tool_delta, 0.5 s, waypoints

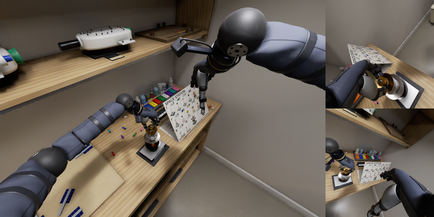R 114 248 362, 0 100 0, -3 0 100, 96, tips 15 -12 123, 21 106 124, 4 106 125, -13 107 122, -28 104 102. L -63 543 486, -1 100 0, -86 -1 -51, 30, tips 16 -24 124, 24 -69 125, 5 -69 125, -10 -40 58, -22 -41 53. Base. Head -2 41. Camera 776, 0 65 76, 100 0 0

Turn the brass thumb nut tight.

R500500500500500500500 L502498500500501393502t499501500i500499500m500500500r500500506l501502505 B500500500
